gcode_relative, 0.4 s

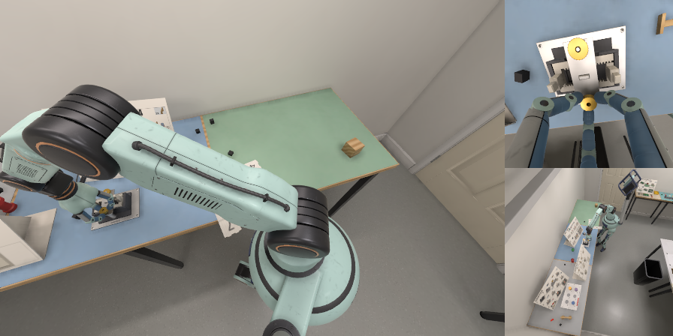R 568 178 80, 0 0 -100, -100 -10 0, 21, tips 0 -19 146, 16 9 146, -16 9 146. Base. Head -63 57. Camera 4 148 708, 25 -48 -84, -89 -46 0

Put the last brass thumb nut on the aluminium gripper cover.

G91 G1 X1.1 Y0.2 Z-0.9 A0.0 B0.0 C-6.2 S5.7
